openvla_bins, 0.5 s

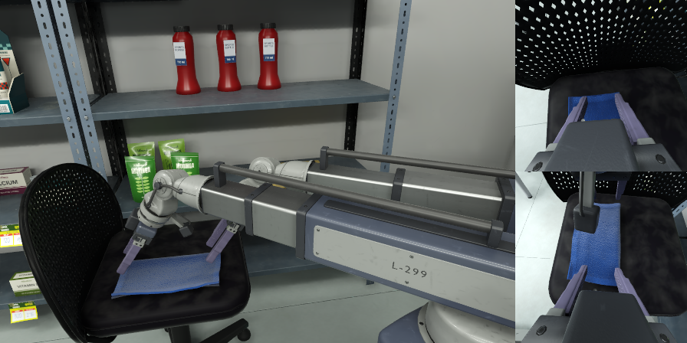R -111 188 823, -55 79 27, -12 -39 91, 52. L -309 205 800, -55 75 37, -10 -49 86, 52. Camera 1028, -3 -92 -40

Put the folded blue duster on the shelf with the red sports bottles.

123 126 153 130 134 113 164 127 126 154 126 134 113 165
